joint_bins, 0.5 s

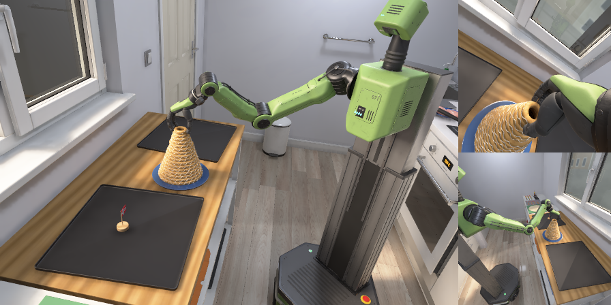R joints 46 30 81 -98 34, 617 -453 219, 0 -1 -100, 63 -78 1, 51, tips 15 11 124, 21 77 125, 4 77 125, -13 72 122. Torso joints 740. Base. Camera 1123 550 758, -52 -69 -49, -82 57 7

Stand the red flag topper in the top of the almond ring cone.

128 128 128 128 128 171 128 126 128 128 133 128 128 133 128 128 139 128 128 128 128 128
